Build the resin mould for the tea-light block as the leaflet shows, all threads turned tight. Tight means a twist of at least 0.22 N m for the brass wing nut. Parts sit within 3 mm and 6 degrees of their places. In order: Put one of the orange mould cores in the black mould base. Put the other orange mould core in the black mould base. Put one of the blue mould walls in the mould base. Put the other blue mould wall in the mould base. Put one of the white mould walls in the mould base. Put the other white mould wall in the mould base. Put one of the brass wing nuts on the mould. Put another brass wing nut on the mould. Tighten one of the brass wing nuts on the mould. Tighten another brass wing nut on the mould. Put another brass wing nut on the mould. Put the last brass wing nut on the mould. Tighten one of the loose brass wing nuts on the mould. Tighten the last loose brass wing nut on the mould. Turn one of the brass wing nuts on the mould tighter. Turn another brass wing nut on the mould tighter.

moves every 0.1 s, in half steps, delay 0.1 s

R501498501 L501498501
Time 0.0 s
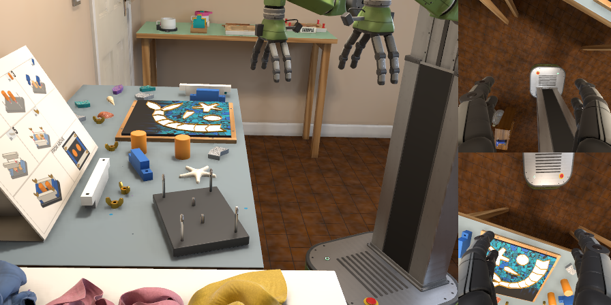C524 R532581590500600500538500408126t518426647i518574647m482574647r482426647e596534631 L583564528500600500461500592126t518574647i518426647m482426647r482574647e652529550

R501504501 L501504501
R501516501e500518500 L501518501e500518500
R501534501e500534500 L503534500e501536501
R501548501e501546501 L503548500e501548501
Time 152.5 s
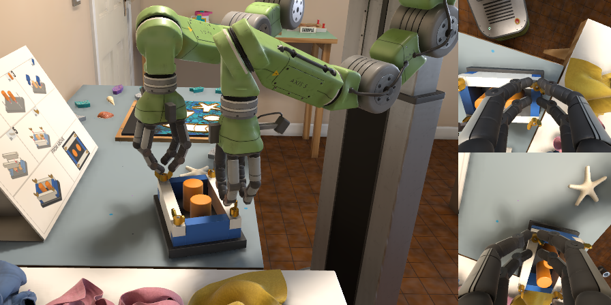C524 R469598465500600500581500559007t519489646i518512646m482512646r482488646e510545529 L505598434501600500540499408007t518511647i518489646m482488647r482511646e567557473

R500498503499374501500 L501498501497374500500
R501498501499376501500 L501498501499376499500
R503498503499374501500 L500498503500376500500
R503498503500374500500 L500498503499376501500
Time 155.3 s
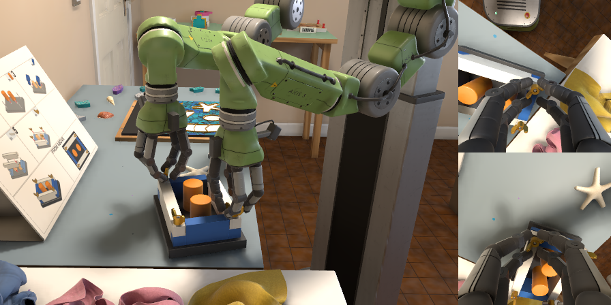C524 R469602465500600500587500549007t519489646i518512646m482512646r482489646e511548530 L504602433500600500546500411007t518512647i518489646m482488647r482511646e567559473

R501498501500614500500i500499501r500499501 L501500501500610500500
R499500501500614500500r500499501 L499498501500610500500
R500500503500614500500 L499500501500610500500
R501496501500600500500 L500496503500596500500
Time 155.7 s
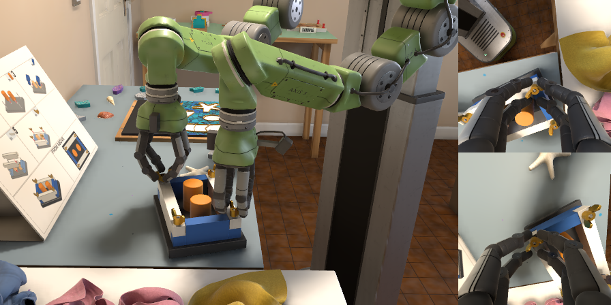C524 R469602465500600500595500470006t519489646i518511647m482512646r482488647e511550529 L504602433500600500469500405006t518511647i518489646m482487647r482511646e568556473

R501484501500534500500 L500484503500532500500m500501500
R499472501500462500500 L500472503500460500500t499501500
R500474503499408499500i500500499r500501499 L500472503499408501500
R501486504500386500500 L503486503500386500500
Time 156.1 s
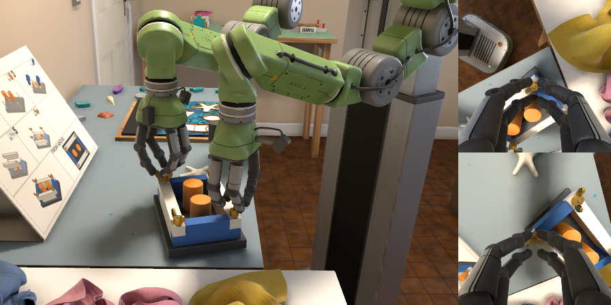C524 R469599464500600500592500461006t519489646i518511647m482512646r482487647e510550529 L504599433500600500462500407007t518512647i518489646m482488647r482511646e567554473

R503494503500376500500e501474501 L501496501500376500500t501500500
R501498501500374500500i500501500 L500498500499374499500
R501498501500374500500 L501498501499374499500
R500500503500374500500 L501500501500374500500
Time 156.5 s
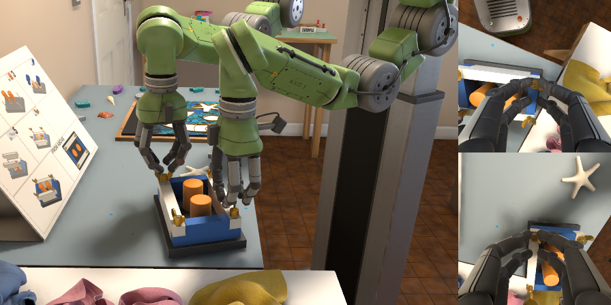C524 R469598465500600500589500546006t519489646i518511647m482512646r482489646e511546529 L504598433501600500547499412007t518512647i518489646m482488647r482511646e566556472

R501498501500374500500 L501498501499374501500
R501498501499374501500 L501498501500376500500
R503498503499376501500 L500498503500376500500
R501500504500376500500 L500498503500376500500
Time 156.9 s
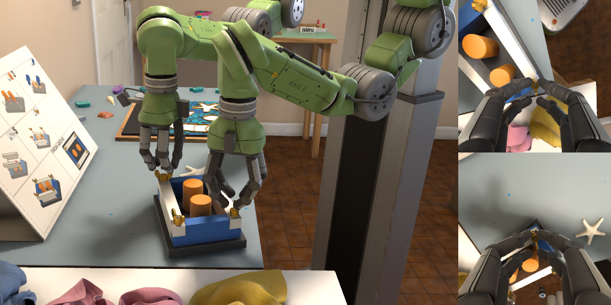C524 R469598464500600500518500598006t519489646i518511647m482512646r482489646e511542529 L504598433501600500598499482007t519512647i518489646m482488647r482511646e565560472

R500500503500376500500 L501498501499376501500
R499498501500374500500 L501500501499376501500
R501500501500374500500 L503502503500374500500
R503504503500388500500e499478499 L501504504500388500500
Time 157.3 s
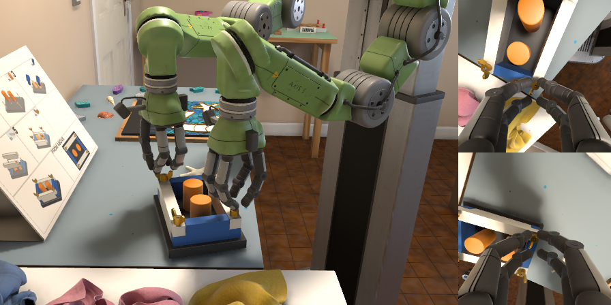C524 R469598465500600500435500576006t519489646i518511647m482512646r482489646e511539530 L504598432500600500575500566007t519512647i518489646m482488647r482511646e564564471

R503516503500458500500 L501516501500458500500
R501526501500536500500 L501526501500536500500
R500522503500592500500 L501520501500592500500
R500508503499616501500 L500508503500616500500
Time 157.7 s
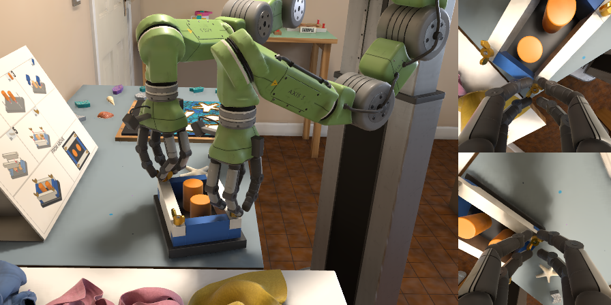C524 R469602464500600501425500567006t519489646i518511647m482512646r482489646e511538529 L504602433501600500566500575007t519512647i518489646m482489647r482511646e565565471

R500500503499624501500 L500500503500624500500
R500500503500624500500 L500500503500624500500
R500500503500626500500 L500500503500626500500
R501500501500626500500r500500501 L501500501500626500500
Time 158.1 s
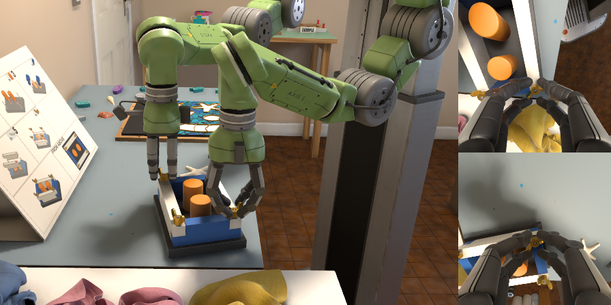C524 R469602465500600500504500600006t519489646i518511646m482512646r482489646e511542530 L504603433500600500600500497007t519512647i518489646m482489646r482511646e566563472

R501500501500626500500 L501500501500626500500t499500499
R500500503500626500500 L501498501501624499500
R501500501500626500500 L501498501500624500500
R501500501500626500500 L501498501500626500500m500499500
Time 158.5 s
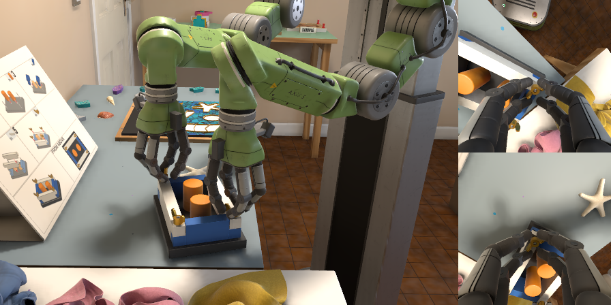C524 R469602465500600500581500559006t519489646i518511646m482512646r482489647e511546529 L504603433501600500560500420007t518512646i518489646m482489647r482511646e567560473

R501500501500626500500r500499500 L500498500500626500500
R501500501500626500500 L499498501500626500500
R501500501500624500500 L501498501500626500500t500500501
R501498501500610500500 L500496503500612500500
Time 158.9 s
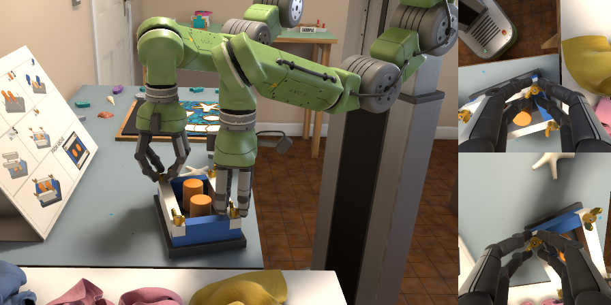C524 R469603465500600500596500474006t519489646i518511646m482512646r482488647e511549529 L504603433501600500475500403006t518511646i518489646m482488647r482511646e567557473

R501484501500542500500 L500484503500542500500m500501500
R500472503500464500500 L499470501500464500500
R500472503500410500500 L500472503500408500500t500501500
R500486503500386500500 L501486501500384500500
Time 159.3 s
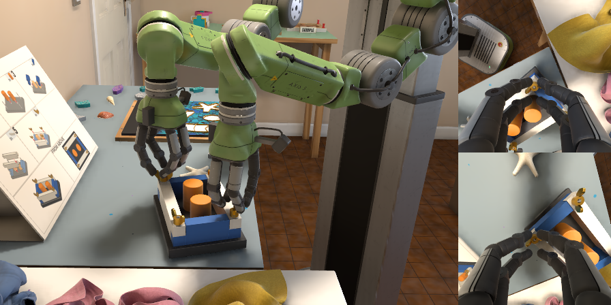C524 R469599464500600500592500461006t519489646i518511647m482512646r482488647e510549529 L504599433500600500462500408006t518511647i518489646m482489647r482511646e567554473

R501494501500376500500 L503496503500376500500
R501498501500374500500 L501498501499374499500
R501498501500374500500 L501500501499374499500
R501498501500374500500 L501500501499374501500
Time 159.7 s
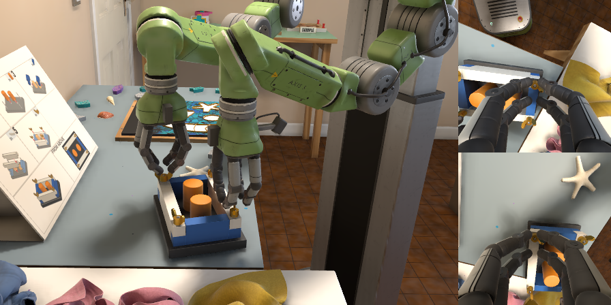C524 R469598464500600500589500546006t519489646i518511647m482512646r482488647e510546529 L504598433501600500548499412007t518512647i518489646m482489647r482511646e566557472

R501500504500374500500 L500498503499376501500
R501500504500374500500 L500498503500376500500
R501498501499374499500 L501498501500374500500
R500498500497376500500 L501498501500374500500
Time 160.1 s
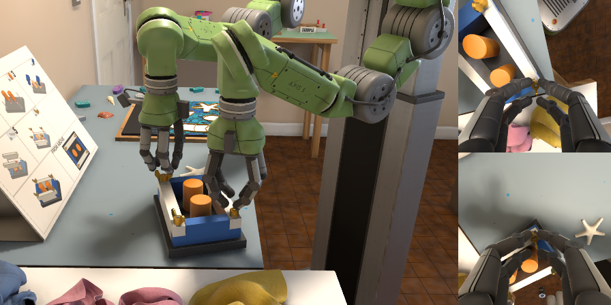C524 R469598465500600500519500598006t519489646i518511647m482512646r482488647e511543529 L504598433500600500598500482007t518512647i518489646m482489647r482511646e565561472

R500498503499376501500 L501498501500376500500
R501498504499374501500 L501500501500376500500
R503500503500374500500 L503500503500374500500
R501502501500384500500 L501500504499382501500
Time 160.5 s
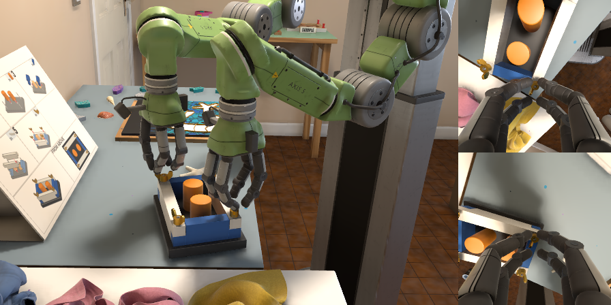C524 R469598465500600500435500576006t519489646i518511647m482512646r482488647e511540530 L504598432501600500575499566007t518512647i518489646m482489647r482511646e564563471

R501502501500424500500 L500502503499424501500
hold
L501498501500496500500
R500498503500500500500
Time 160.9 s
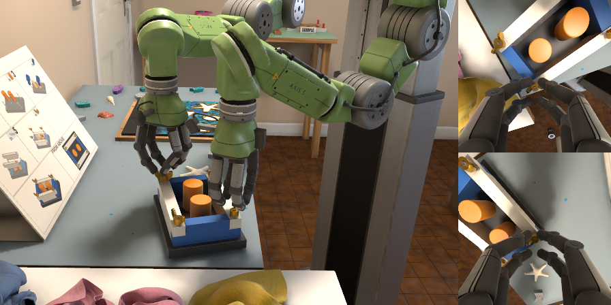C524 R469599464500600500408500540006t519489646i518511647m482512646r482488647e511538530 L504599433500600500539500592007t518512647i518489646m482489647r482511646e564564471

hold
hold
R501514501499534501500 L501514501500534500500
R501526501499570501500 L500526503500570500500
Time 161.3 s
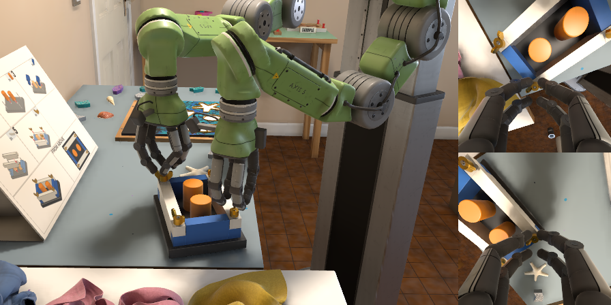C524 R469599465500600500409500542006t519489646i518511647m482512646r482488647e511537530 L504599433500600500541500591007t518512647i518489646m482489647r482511646e565564471

R500522503500600500500 L500522503500598500500
R500506503500614500500 L500508503500614500500m500499500
R500502503500624500500r500500499 L501502504500624500500
R500502503500626500500 L500500503500626500500t500499500
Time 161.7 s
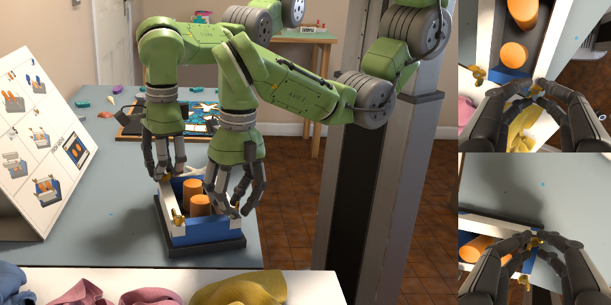C524 R469602465500600500471500596006t519489646i518511646m482512646r482489646e511543530 L504603433500600500595500530007t518512647i518489646m482489646r482511646e566564472

R500500503500626500500 L500500503500626500500m500498501
R500500503500626500500r500500501 L500498503500624500500
R500500503500626500500 L500498503500626500500
R500500503500626500500 L500498503500626500500
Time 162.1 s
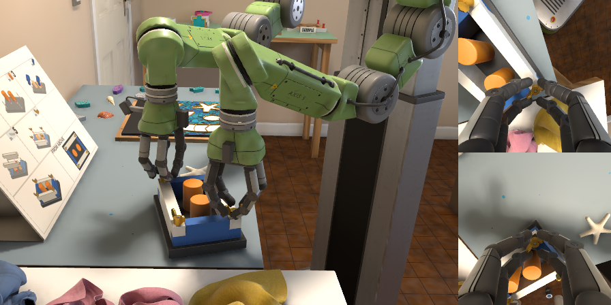C524 R469603465500600500547500588006t519489646i518511646m482512646r482489646e511546530 L504603433500600500589500454006t519511647i518489646m482489646r482511646e566562472

R500500503500624500500 L500498503500624500500
R500500503500624500500 L500498503500624500500
R500500503500626500500 L501498501500626500500
R500500503500626500500 L501498501500626500500
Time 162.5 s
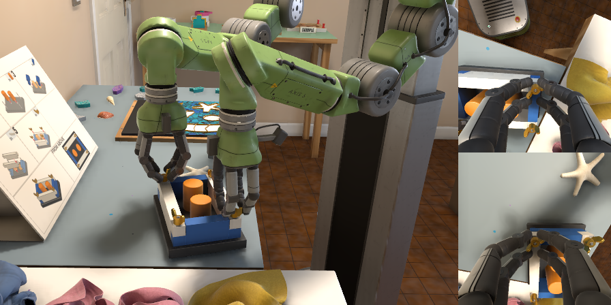C524 R469603465500600500598500519006t519489646i518511647m482512646r482489647e511549529 L504603433500600500520500402006t519511647i518489646m482488647r482511646e567558473

R500500503500626500500 L499500501500626500500
R501496501500612500500 L499496501500612500500t499501500
R501484501500542500500 L500482503500542500500
R500472503500464500500 L500470503499464501500m500501500
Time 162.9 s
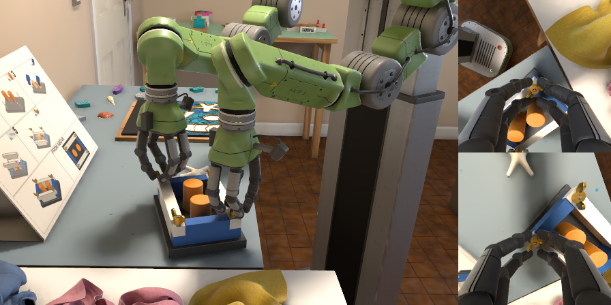C524 R469602465500600500581500442007t519489646i518512647m482512646r482489647e510552529 L504603433501600500443501418006t518511647i518489646m482488647r482511646e567555473

R500472503500408500500 L500474503499408501500
R500486503500386500500 L501486504499384499500
R501494501500376500500e500476500 L501496501499376499500t501500500
R501498501500374500500 L501498501500376500500
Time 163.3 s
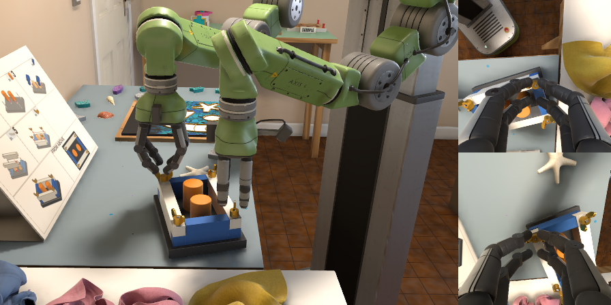C524 R469598465500600500600500503007t519489646i518512647m482512646r482489647e510549529 L504598433501600500505500400007t518512647i518489646m482489647r482511646e567555473

R501500501500374500500 L501500501500374500500
R501500501500374500500 L501500501500374500500
R501498501500374500500 L500498503500374500500
R503498503500376500500 L500498503500376500500
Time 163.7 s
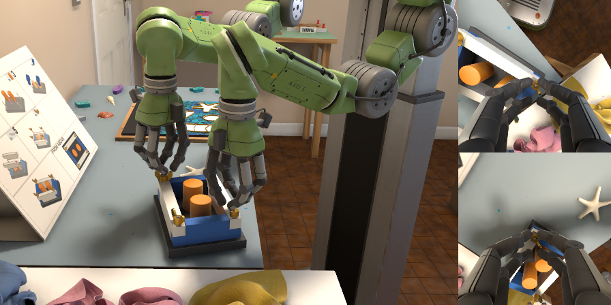C524 R469598465500600500560500580007t519489646i518512647m482512646r482489647e510544529 L504598433501600500581500442007t519512647i518489646m482489647r482511646e566559472

R503498503500376500500 L501498501499376501500
R500498503499374501500 L501498501499374501500
R500498503499374499500 L501498501500374500500
R500500503500374500500 L501498501500376500500
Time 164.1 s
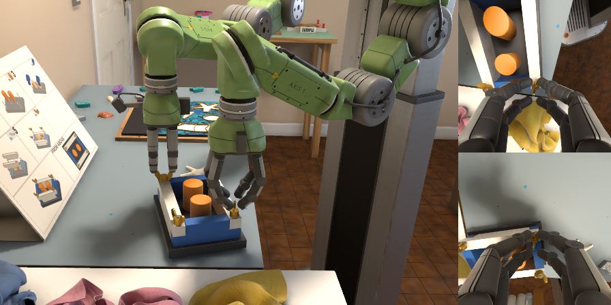C524 R469598465500600500474500597007t519489646i518512647m482512646r482489647e511541530 L504598433500600500596500527007t519512647i518489646m482489647r482511646e565563472

R500500503500374500500 L501500501500376500500
R503504503500388500500 L501506504500388500500
R501516501500458500500 L501516504500458500500
R501528501500536500500e499510499 L501526501500536500500
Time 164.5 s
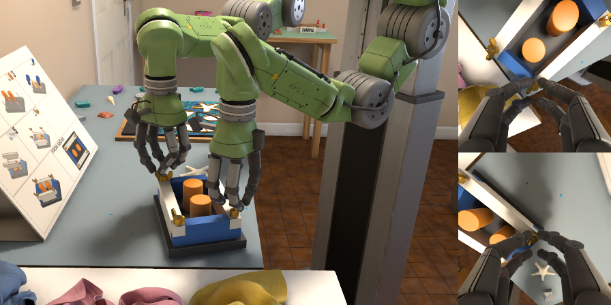C524 R469599465500600500412500548007t519489646i518512647m482512646r482489647e511538530 L504599433500600500547500588007t519512647i518489646m482489647r482511646e564564471

R501522501499592501500 L501520501500592500500
R501508501499616501500 L500508503500616500500
R500500503500624500500r500499500 L500500503500624500500m500498500
R500500503499626499500 L500500503500626500500
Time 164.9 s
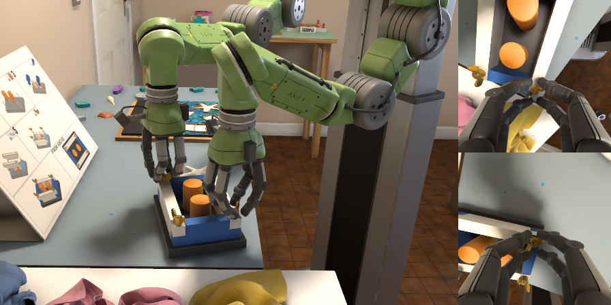C524 R469603465500600500460500592007t519489646i518512647m482512646r482489647e511541530 L504603433500600500591500541007t519512647i518489646m482490646r482511646e565565472

R500500503500626500500 L500500503500626500500
R500500503500626500500 L500500503500626500500m500497501
R500498503500626500500 L500498503500624500500
R499498501500626500500r500498500 L500498503500626500500m500497501
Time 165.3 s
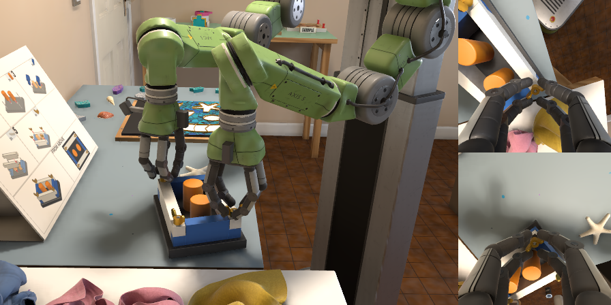C524 R469603465500600500547500588007t519489646i518512647m482512646r482489646e511545530 L504603433500600500589500454007t519512647i518489646m482490646r482511646e566562472

R499500501500626500500 L500498503500626500500t499499500m500497501
R500500503500624500500r500498501 L500498503500626500500
R500498503500624500500i500499500 L501498501500624500500
R500498503500626500500r500498501 L501500501500624500500
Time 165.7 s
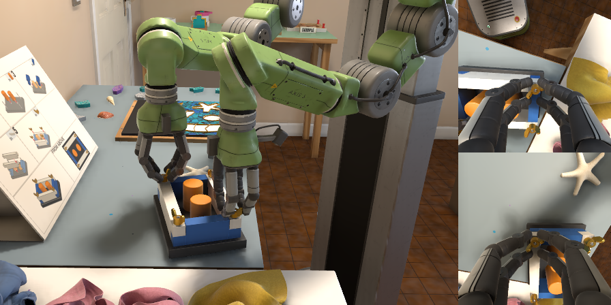C524 R469603465500600500598500519007t519489646i518512647m482512646r482489646e511548530 L504603433500600500519500402007t519512647i518489646m482487647r482511646e567559473

R501500501500626500500r500498501 L499500501500624500500m500501500
R500498503500612500500 L500496503500612500500m500501500
R500484503500542500500 L500482503500544500500
R500472503500464500500 L500470503500464500500t499501500m500501500
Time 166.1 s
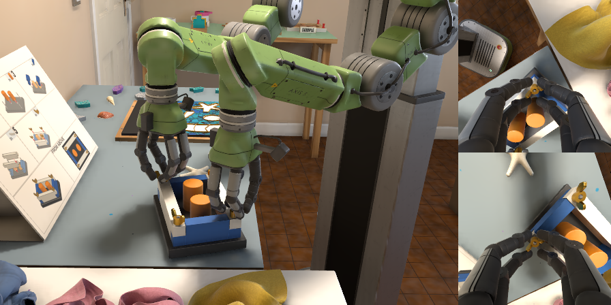C524 R469603465500600500581500442007t519489646i518512647m482512646r482488647e511551529 L504603433500600500443500418006t518511647i518489646m482488647r482511646e568556473

R501474501500408500500 L500474503499408499500
R501486501500384500500r500501499 L500486503499384499500t500501500
R501494501500376500500 L500496503500376500500t501500500
R500498503500376500500e499474501 L501498501499374501500
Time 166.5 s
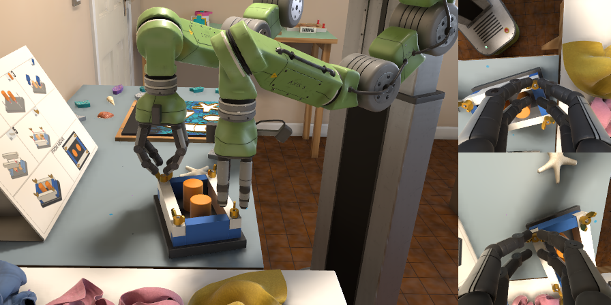C524 R469598465500600500600500503006t519489646i518511647m482512646r482488647e510548529 L504598433501600500505500400007t518512647i518489646m482488647r482511646e567556473

R501500504500374500500 L501500501500374500500
R501498501500374500500 L501498501500376500500
R503500503500374500500 L501498501500376500500
R501498501499376501500 L501498501499374499500
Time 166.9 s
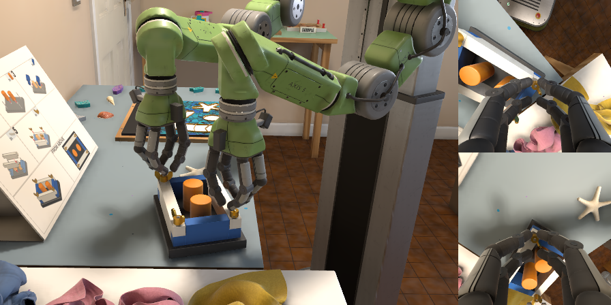C524 R469599465500600500559500580006t519489646i518511647m482512646r482489646e511544529 L504599433500600500581500441007t519512647i518489646m482488647r482511646e566560472

R500498503499376501500 L501498501499374499500
R501498501500374500500 L500498503500376500500
R501498501500374500500 L500498503499376501500
R501498501500374500500 L501500501499376501500
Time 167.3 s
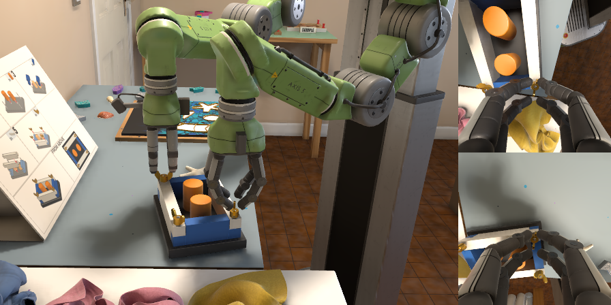C524 R469599465500600500474500597006t519489646i518511647m482512646r482489646e511540530 L504598433501600500596499527007t519512647i518489646m482488647r482511646e565563471

R501500504500376500500 L501500501500376500500
R501504504500388500500 L501504501500388500500
R501516501500458500500 L501516504500458500500
R501528501499536501500 L501526504500536500500
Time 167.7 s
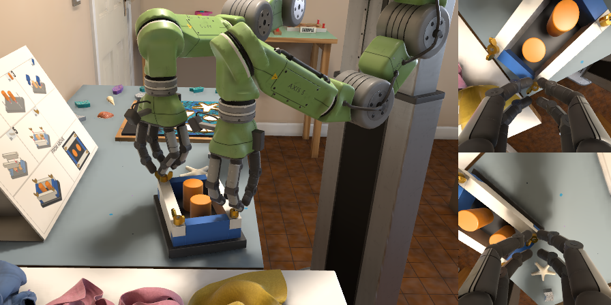C524 R469599465500600500412500548006t519489646i518511647m482512646r482489646e511537530 L504600433501600500547500588007t519512647i518489646m482488647r482511646e564564471

R501522501499592501500 L501520501500592500500
R500508503500616500500 L500508500500616500500m500499500
R499500501499624499500i500501500r500499501 L500502503500624500500
R500500503499626499500 L500500503500624500500
